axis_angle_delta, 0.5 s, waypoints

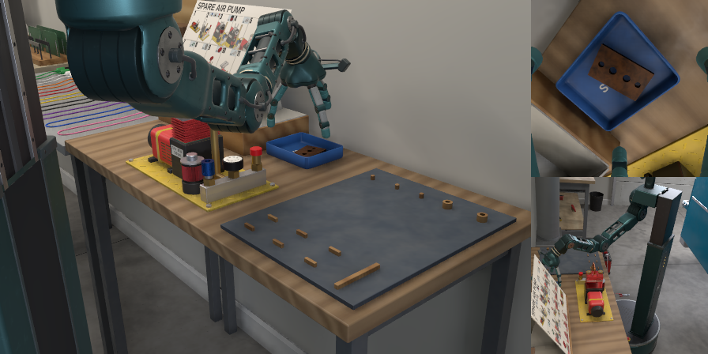R 307 627 90, 10 14 -98, -58 -80 -18, 148, tips 0 -85 152, 73 42 152, -73 42 152. Base. Camera 253 -648 468, -3 93 -38, 100 2 -3

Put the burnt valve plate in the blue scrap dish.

position: 0.0 0.1 8.3; thumb: 0.0 0.0 0.0; index: -0.1 -0.1 0.0; middle: 0.1 0.0 0.0
base: 0.0 0.0 0.0
